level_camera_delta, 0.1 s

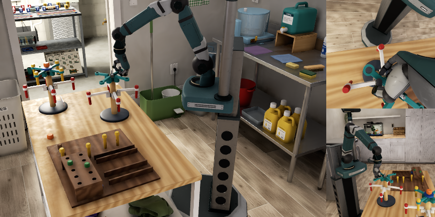R -260 734 1864, -54 79 28, 70 61 -37, 5, tips 17 32 106, 18 59 108, 6 44 69. Base. Camera 978, 0 46 89, 100 0 0

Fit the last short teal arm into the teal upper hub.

R500500500500500500501t500499500i500501500m500500499 B500500500
